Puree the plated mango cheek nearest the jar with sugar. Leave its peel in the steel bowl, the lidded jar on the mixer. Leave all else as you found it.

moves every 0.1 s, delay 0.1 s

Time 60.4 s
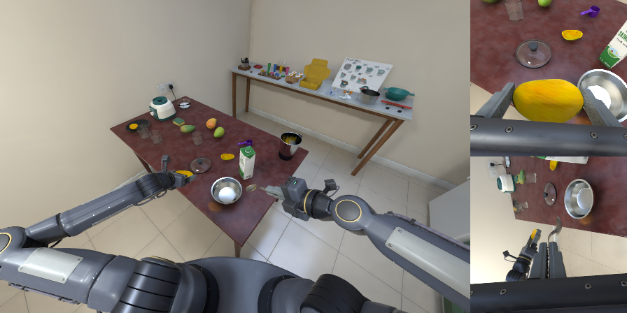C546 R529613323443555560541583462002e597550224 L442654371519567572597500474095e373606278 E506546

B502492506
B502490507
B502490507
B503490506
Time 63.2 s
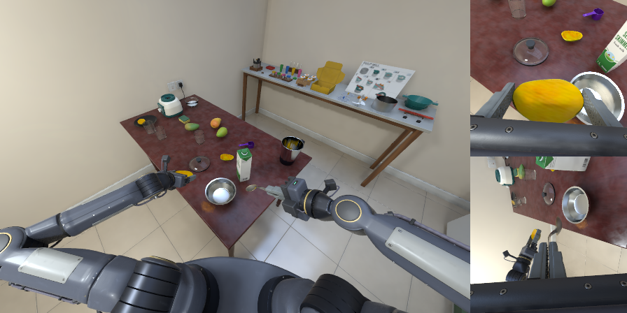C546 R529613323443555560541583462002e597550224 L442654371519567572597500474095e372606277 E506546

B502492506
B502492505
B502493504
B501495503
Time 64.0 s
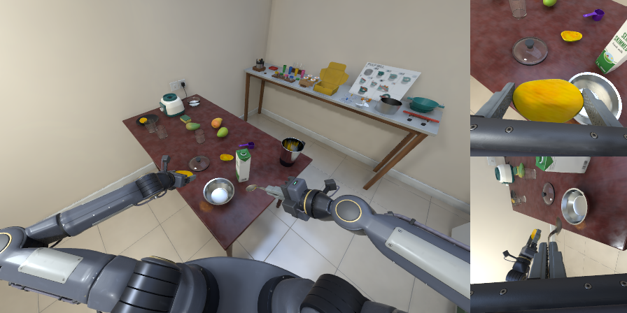C546 R529613323443555560541583463002e597550224 L442654371519567572597500474095e372606278 E506546

B501497502
B501495503
B501494504
B502493505
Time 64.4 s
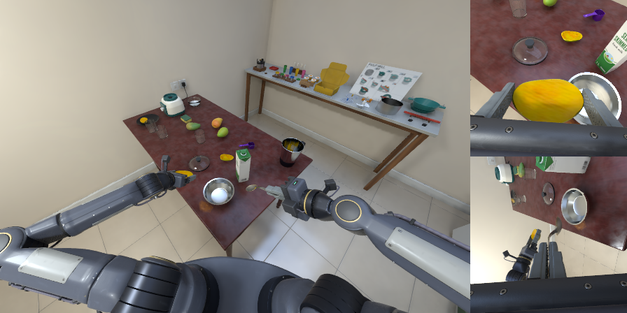C546 R529613323443555560541583462002e597550224 L442654371519567572597500474095e373606278 E506546

B502492505
B503490506
B502490507
B503489507
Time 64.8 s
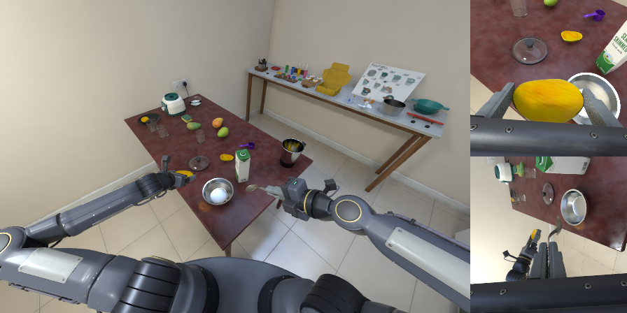C546 R529613323443555560541583463002e598550225 L442654371519567572597500474095e373606277 E506546

B502489507
B503489507
B502490507
B503491507
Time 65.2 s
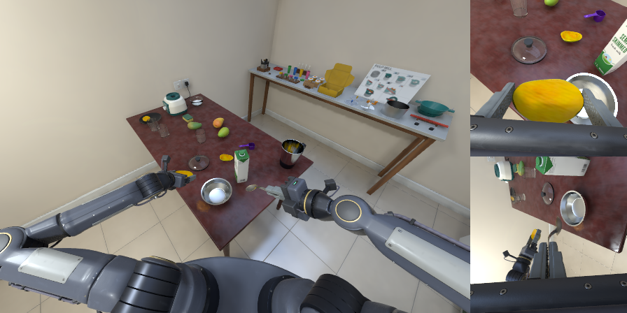C546 R529613323443555560541583463002e597550225 L442654371519567572597500474095e373606277 E506546

B502492506
B502492505
B501493504
B501495503
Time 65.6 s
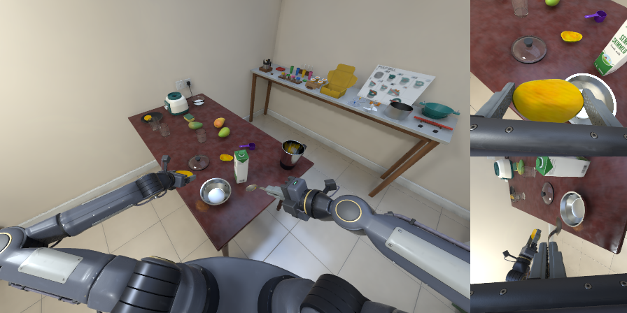C546 R529613323443555560541583462002e597550224 L442654371519567572597500474095e373606277 E506546

B501497502
hold
B500499501
B500498501
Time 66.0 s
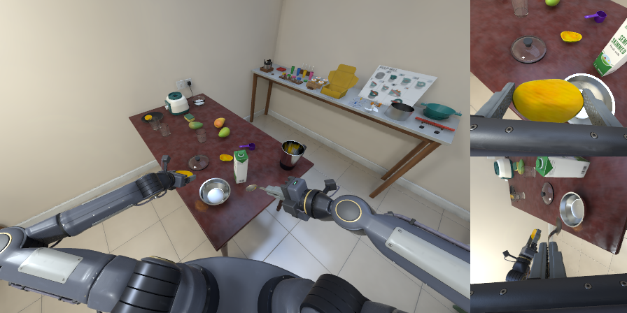C546 R529613323443555560541583462002e597550224 L442654371519567572597500474095e372606278 E506546

B501497502
B502495503
B502494504
B502493505
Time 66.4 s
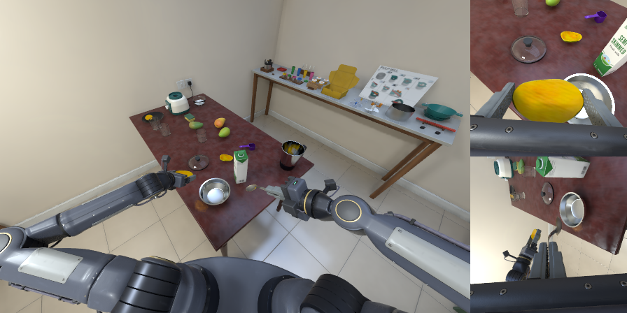C546 R529613323443555560541583462002e598550224 L442654371519567572597500474095e373606277 E506546

B502492506
B502490507
B502490507
B502490507
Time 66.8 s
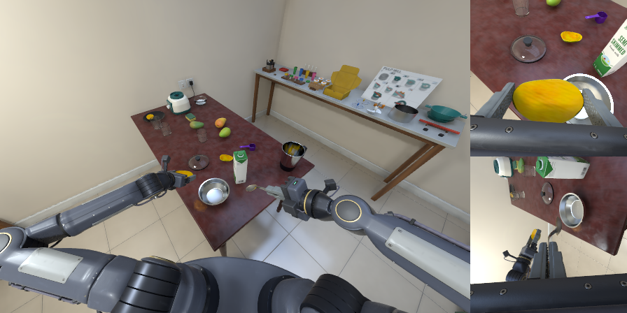C546 R529613323443555560541583462002e597550224 L442654371519567572597500474095e373606278 E506546

B503489507
B503489507
B503489507
B502491506
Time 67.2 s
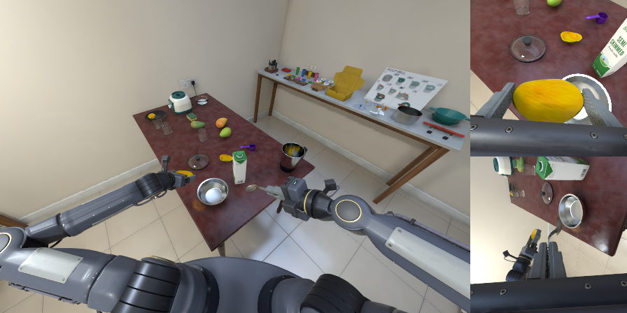C546 R529613323443555560541583462002e597550224 L442654371519567572597500474095e373606277 E506546

B502491506
B502493505
B502493504
B501495503
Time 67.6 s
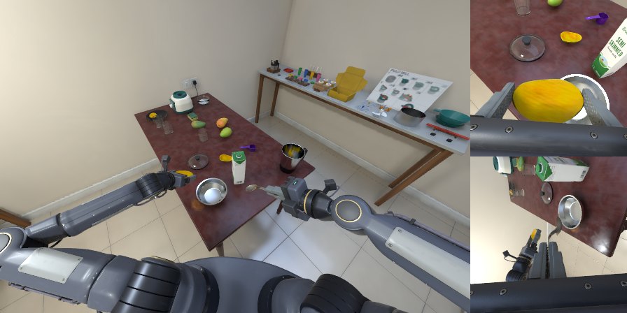C546 R529613323443555560541583462002e597550224 L442654371519567572597500474095e372606278 E506546

B501496503
hold
hold
B500499500
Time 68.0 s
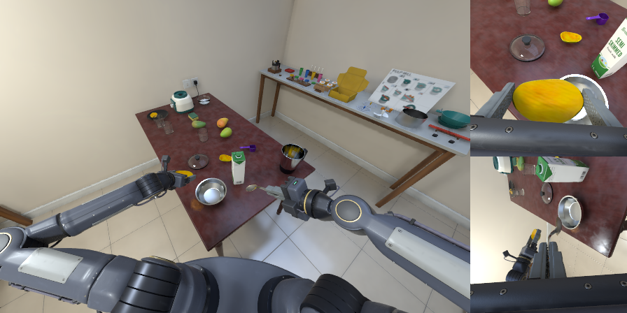C546 R529613323443555560541583463002e597550224 L442654371519567572597500474095e372606278 E506546

B500497502
B501495503
B501494504
B502493505
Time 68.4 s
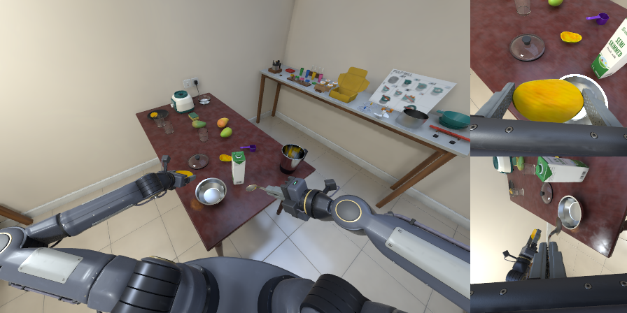C546 R529613323443555560541583462002e597550224 L442654371519567572597500474095e373606278 E506546

B502491506
B503491506
B502490506
B502490507
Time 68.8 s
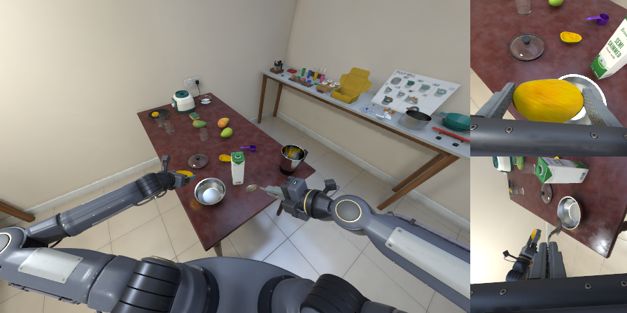C546 R529613323443555560541583462002e597550224 L442654371519567572597500474095e373606278 E506546

B502489507
B503490507
B503490507
B503490507
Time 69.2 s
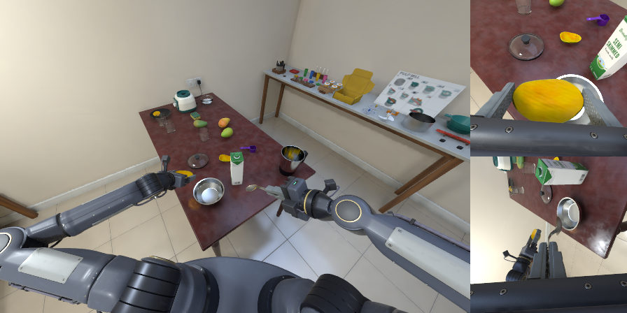C546 R529613323443555560541583463002e597550225 L442654371519567572597500474095e373606277 E506546

B502491506
B502492505
B501493504
B501495504
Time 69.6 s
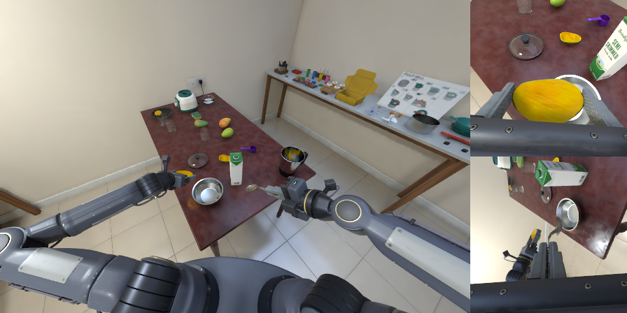C546 R529613323443555560541583463002e597550224 L442654371519567572597500474095e373606277 E506546

B501497503
hold
B500498500
B500498500
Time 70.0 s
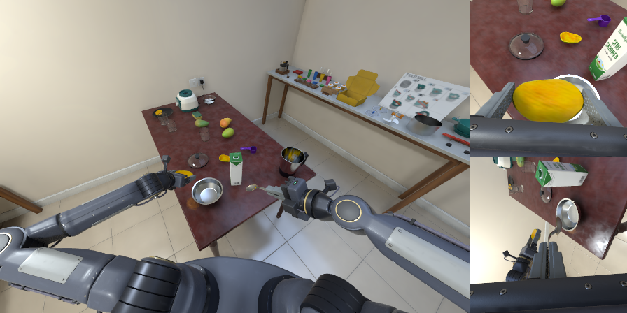C546 R529613323443555560541583462002e597550224 L442654371519567572597500474095e372606277 E506546

B501497502
B501496503
B501494504
B502493505
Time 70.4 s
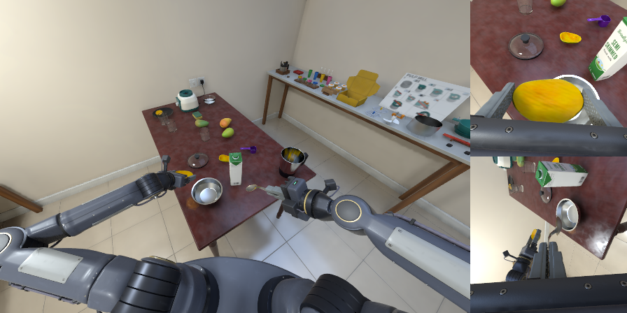C546 R529613323443555560541583462002e597550224 L442654371519567572597500474095e373606278 E506546

B502492506
B502491506
B502490506
B503489507
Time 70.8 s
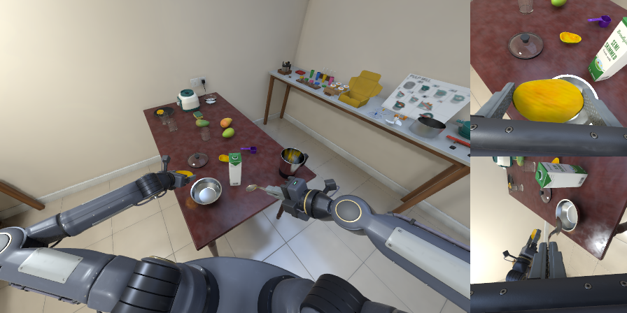C546 R529613323443555560541583462002e597550224 L442654371519567572597500474095e373606277 E506546

B503489507
B503489507
B503490507
B502491507
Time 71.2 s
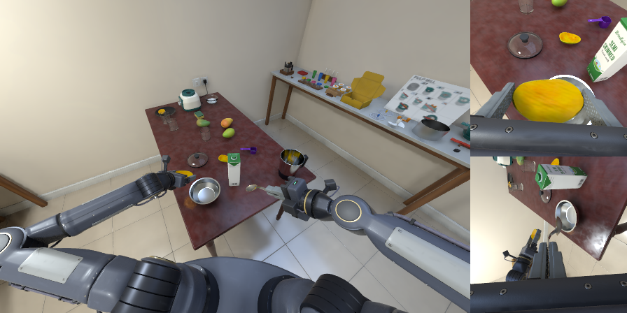C546 R529613323443555560541583462002e597550225 L442654371519567572597500474095e373606277 E506546

B502491506
B502492505
B502493504
B501495504
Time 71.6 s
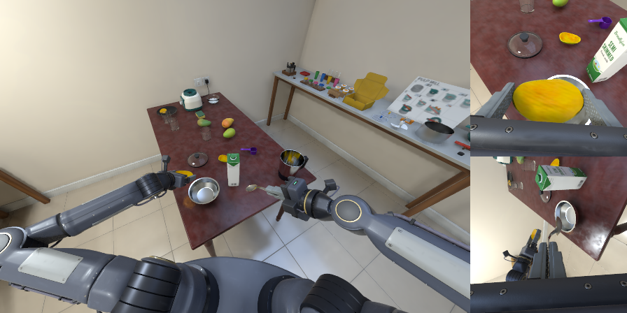C546 R529613323443555560541583463002e597550224 L442654371519567572597500474095e372606278 E506546

B501496503
hold
hold
B500499501
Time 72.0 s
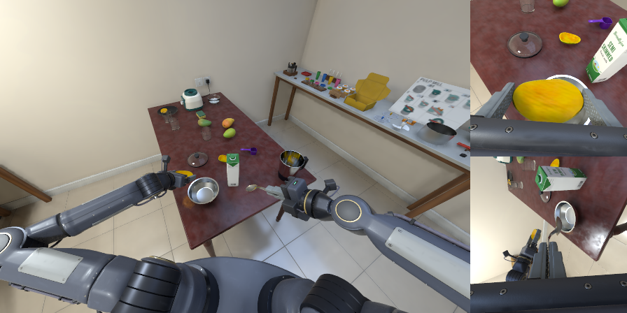C546 R529613323443555560541583462002e597550224 L442654371519567572597500474095e372606278 E506546

B500497502
B501495503
B502494503
B502493504
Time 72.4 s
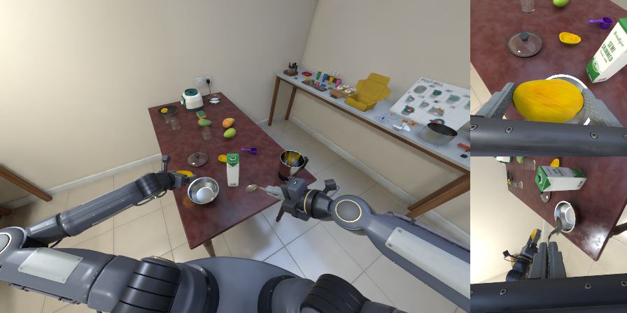C546 R529613323443555560541583462002e597550224 L442654371519567572597500474095e373606278 E506546

B502492506
B502491507
B502490507
B502490506
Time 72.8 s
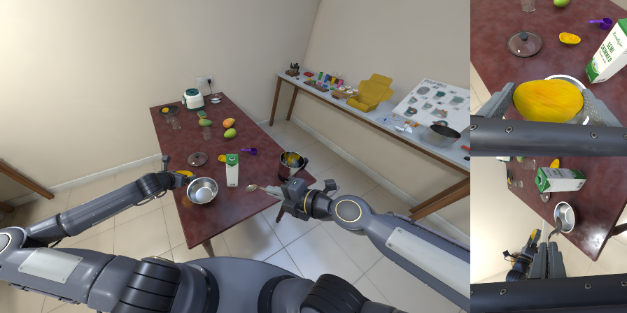C546 R529613323443555560541583462002e597550224 L442654371519567572597500474095e372606278 E506546

B503489507
B503489507
B503490507
B502491506
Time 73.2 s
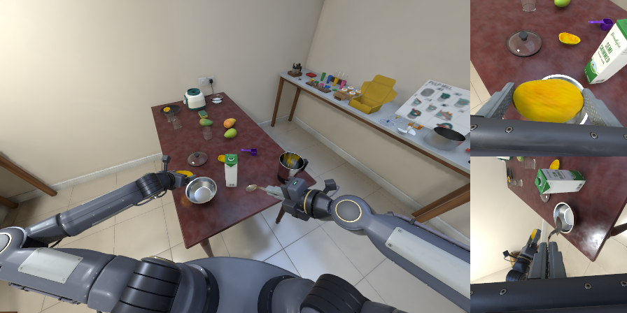C546 R529613323443555560541583462002e597550224 L442654371519567572597500474095e372606278 E506546

B502491506
B502492506
B502493505
B501495503
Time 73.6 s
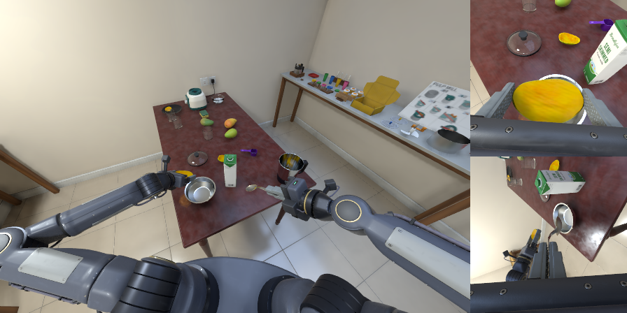C546 R529613323443555560541583462002e597550224 L442654371519567572597500474095e372606278 E506546

B501496502
hold
hold
B500499501
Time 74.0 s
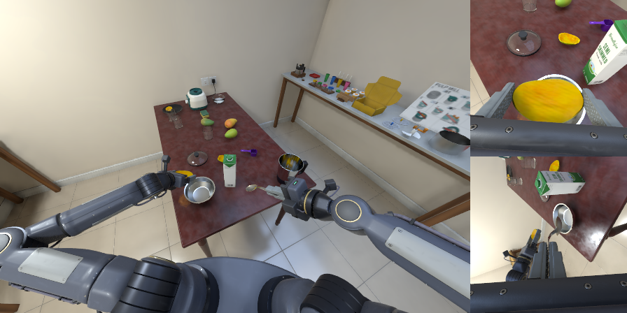C546 R529613323443555560541583463002e597550224 L442654371519567572597500474095e372606278 E506546

hold
B500498502
B501497502
B501495503
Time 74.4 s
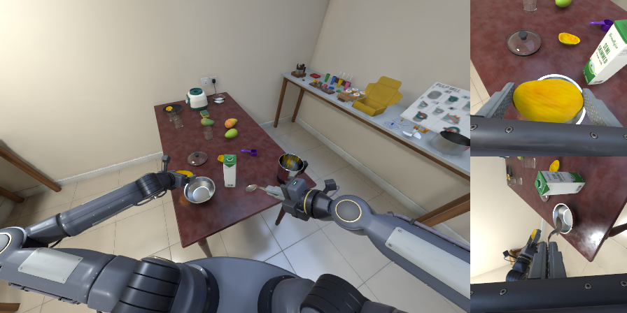C546 R529613323443555560541583462002e597550224 L442654371519567572597500474095e372606278 E506546

B501495503
B501494504
B502494504
B502493505
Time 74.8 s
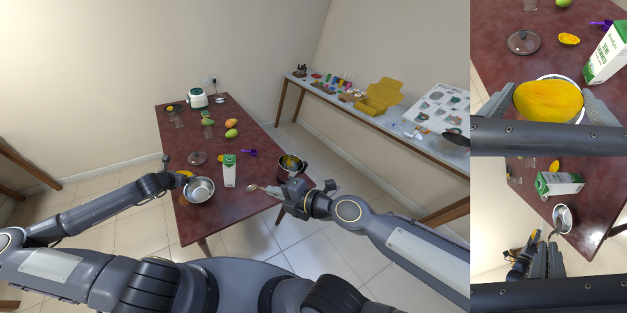C546 R529613323443555560541583462002e597550224 L442654371519567572597500474095e372606278 E506546

B502492505
B502491506
B502490506
B503489507
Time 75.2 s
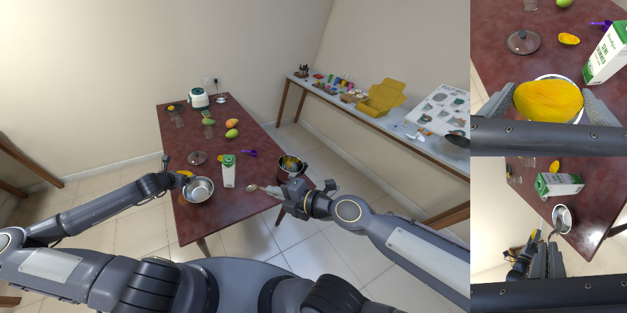C546 R529613323443555560541583462002e597550224 L442654371519567572597500474095e373606277 E506546

B503489508
B503488508
B503488508
B503486509
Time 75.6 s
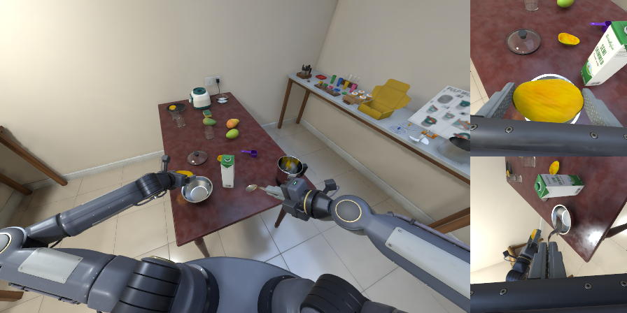C546 R529613323443555560541583462002e597550224 L442654371519567572597500474095e372606277 E506546

B503486509
B503486509
B504486510
B504485511
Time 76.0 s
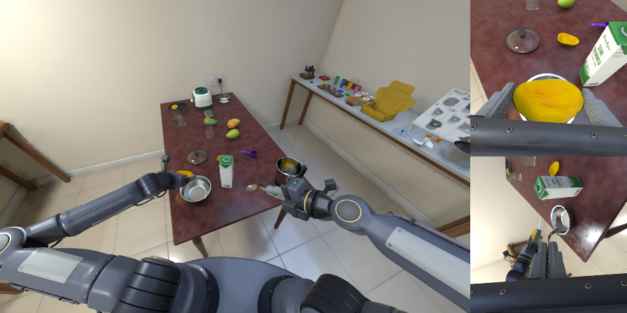C546 R529613323443555560541583462002e597550224 L442654371519567572597500474095e372606278 E506546

B504484511
B504483510
B504483511
B504483511
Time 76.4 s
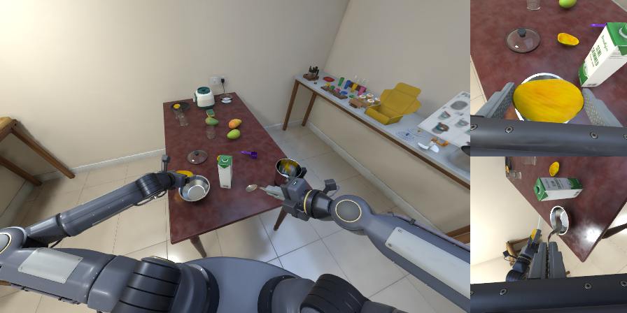C546 R529613323443555560541583462002e597550224 L442654371519567572597500474095e372606278 E506546

B504483512
B505482512
B505482512
B505482512
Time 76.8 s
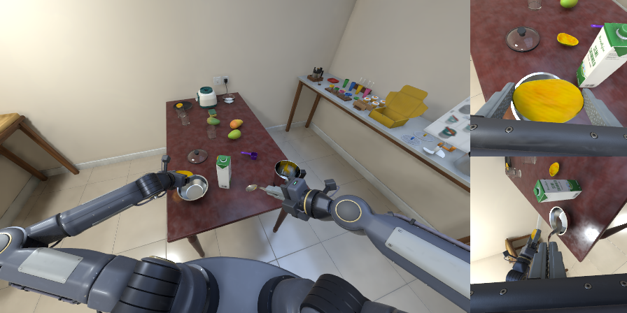C546 R529613323443555560541583463002e598550225 L442654371519567572597500474095e373606277 E506546

B505482512
B504482512
B504482512
B504482512
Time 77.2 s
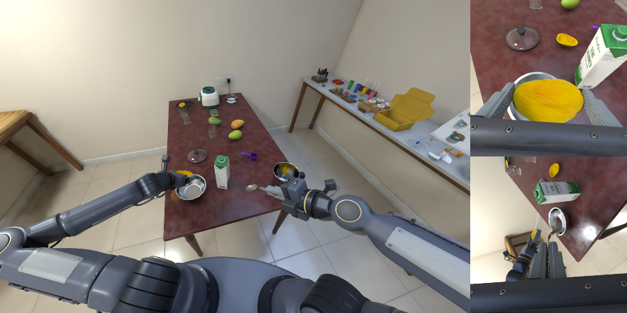C546 R529613323443555560541583462002e597550224 L442654371519567572597500474095e372606277 E506546

B505482512
B505481513
B505481513
B505482512
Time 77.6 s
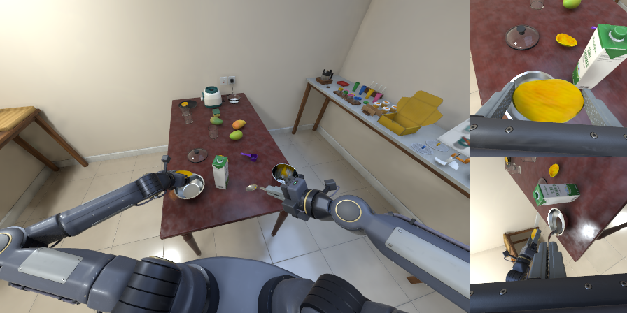C546 R529613323443555560541583462002e597550224 L442654371519567572597500474095e373606278 E506546

B504483511
B504483512
B504482512
B505482512
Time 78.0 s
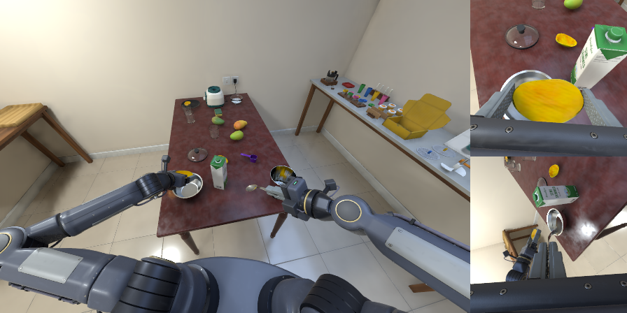C546 R529613323443555560541583462002e597550224 L442654371519567572597500474095e373606278 E506546

B504483511
B504484511
B504484510
B504484510
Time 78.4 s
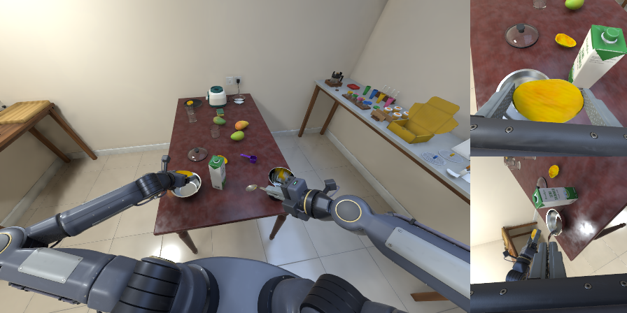C546 R529613323443555560541583462002e597550224 L442654371519567572597500474095e372606278 E506546

B504485510
B504486510
B503486510
B503486509
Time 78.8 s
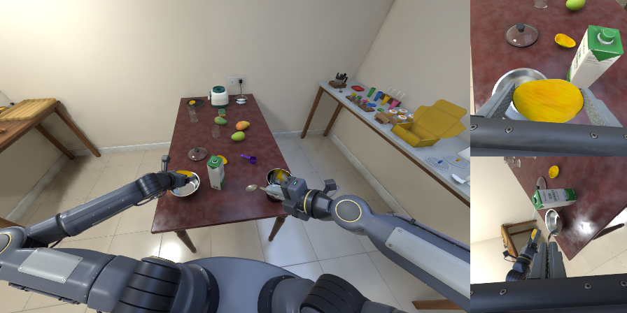C546 R529613323443555560541583463002e597550224 L442654371519567572597500474095e372606278 E506546

B503487508
B503488508
B503489508
B503489507
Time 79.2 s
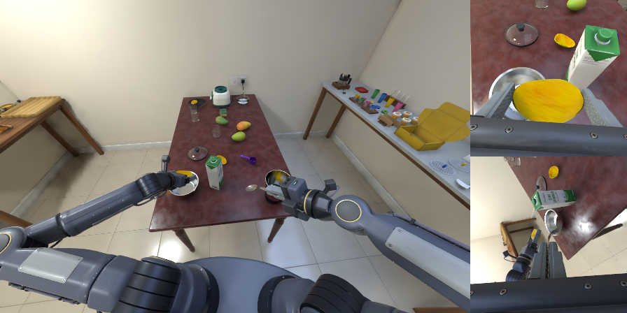C546 R529613323443555560541583462002e597550224 L442654371519567572597500474095e373606277 E506546

B503489507
B502490507
B502492506
B502493505
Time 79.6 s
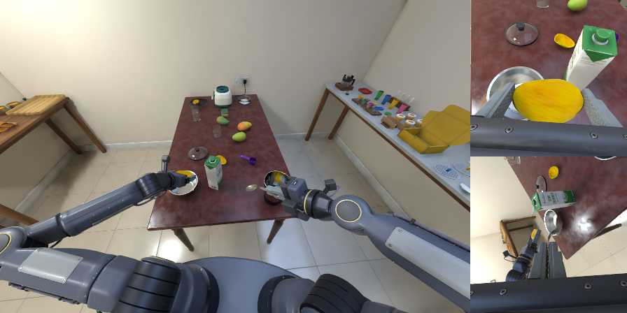C546 R529613323443555560541583462002e597550224 L442654371519567572597500474095e372606277 E506546

B502493504
B501493504
B501494504
B501496503
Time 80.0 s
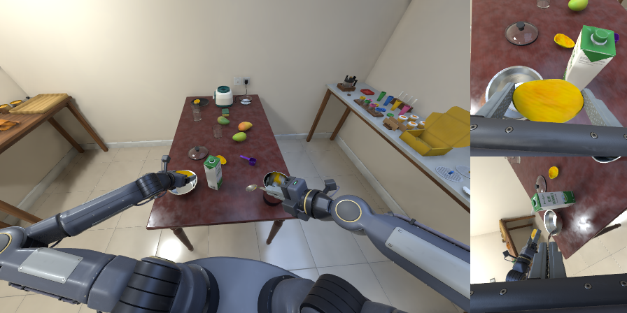C546 R529613323443555560541583462002e597550224 L442654371519567572597500474095e373606277 E506546

B501497502
B501497502
hold
hold
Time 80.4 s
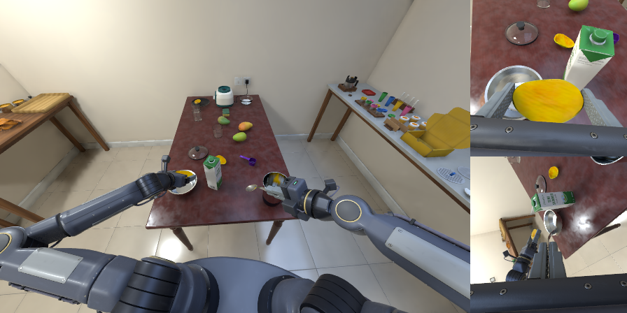C546 R529613323443555560541583462002e597550224 L442654371519567572597500474095e373606278 E506546

hold
hold
hold
L512498499500501500500
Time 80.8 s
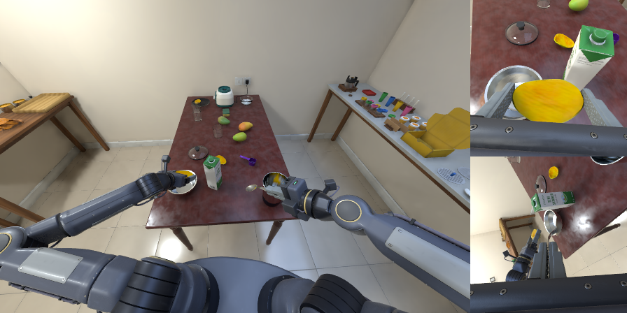C546 R529613323443555560541583462002e597550224 L442654371519567572597500474095e372606278 E506546

L526497498501502500500
L540497498501504500500
L549497498502505500500e513510543
L554496497502506500500e517511548
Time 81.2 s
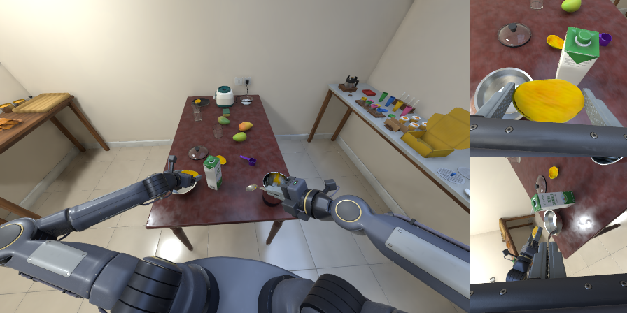C546 R529613323443555560541583462002e597550224 L451653370521566572596500471095e374606285 E506546

R501499501 L555496497502506500500e523509551
R505499507497500497500 L555496497501506500500e527506551
R510498516494501494500 L554496497501505500500e531505550
R515496526490502490500 L553497497501505500500e535504548
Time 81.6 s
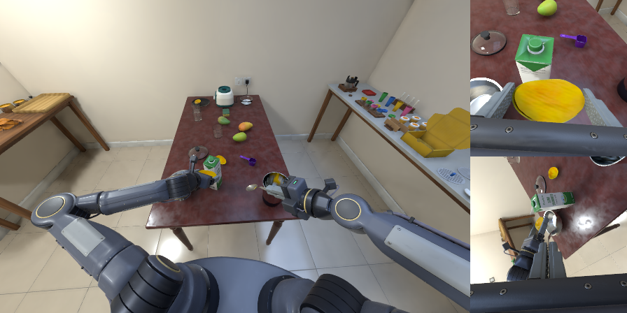C546 R530613325443557560542582461002e596549225 L473652370527565571593501464095e383610305 E506546

R518495533488502487500 L553498497501506499500e539504544
R521495537487503485500 L554499497501506499500e541503541
R521494537487503486500 L554500497501506500500e543504538
R522493536487503486500 L554500496500505500500e548506536
